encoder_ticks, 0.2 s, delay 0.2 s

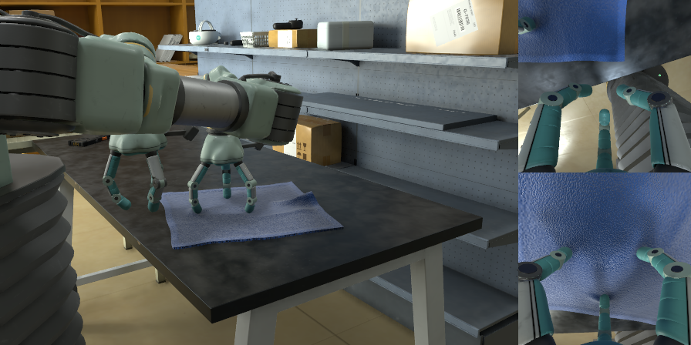R joints 75 31 -75 71 -142 113 -11, 600 -237 756, 0 0 -100, -98 -20 0, 104, tips 0 -60 146, 52 30 147, -52 30 146. L joints 96 -9 -98 88 -114 97 -57, 400 -151 824, 0 0 -100, -56 -83 0, 43, tips 0 29 147, 26 -15 146, -26 -15 146. Torso joints 243. Camera -389 -540 1109, 94 22 -27, 22 -98 -2
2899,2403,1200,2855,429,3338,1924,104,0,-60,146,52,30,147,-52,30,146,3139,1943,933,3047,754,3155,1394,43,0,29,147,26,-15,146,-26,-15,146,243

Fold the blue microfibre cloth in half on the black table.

2897,2403,1201,2858,429,3337,1930,106,0,-60,147,53,30,147,-55,30,146,3139,1944,934,3049,754,3155,1395,42,0,29,147,26,-14,147,-25,-15,147,243
